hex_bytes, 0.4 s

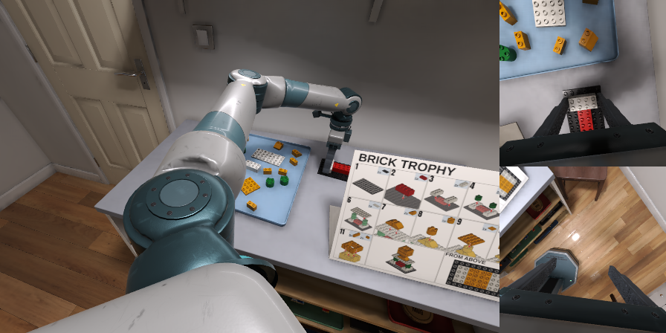R 464 345 -197, 0 100 0, 38 0 -93, 128. L 306 567 663, 0 100 0, 40 0 91, 71. Base. Head 68 41. Camera 591, 0 66 75, 100 0 0

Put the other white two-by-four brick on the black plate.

7FB8017FE8008008000008417E06A58008058E3713800800800800800
